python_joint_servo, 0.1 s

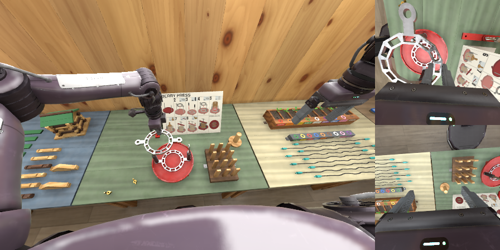R joints 11 135 -8 115 -73 42 113, 353 -441 473, 0 0 -100, 0 100 0, 110. L joints 103 22 -114 89 -71 12 65, 512 94 261, 0 1 -100, 100 -3 0, 18. Torso joints 892. Base. Camera 131 -10 777, 61 -6 -79, -10 -99 0
right.servo_j([0.192, 2.365, -0.142, 2.002, -1.282, 0.740, 1.976])
right.gripper.move(0.110)
left.servo_j([1.802, 0.383, -1.991, 1.558, -1.243, 0.212, 1.135])
left.gripper.move(0.018)
torso.move(0.892)
base.move(0.000, 0.000, 0.000)

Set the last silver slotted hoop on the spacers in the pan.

right.servo_j([0.193, 2.364, -0.140, 2.004, -1.282, 0.740, 1.978])
left.servo_j([1.791, 0.297, -1.984, 1.538, -1.229, 0.220, 1.209])
left.gripper.move(0.000)
